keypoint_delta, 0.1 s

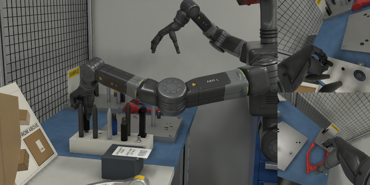R 126 248 1892, 0 100 0, -97 0 23, 96, tips 15 -12 123, 21 106 124, 4 106 125, -13 107 122, -28 104 102. L -199 443 1494, 1 100 0, 52 0 -85, 17, tips 15 -30 124, 24 -61 126, 6 -62 125, -10 -40 62, -21 -39 56. Base. Camera 562, 0 23 97, 100 0 0

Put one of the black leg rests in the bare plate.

R500500500t500500500 L508468513492501512507500487t502481494i498511496m500509496r500500497l500500499 B500500500
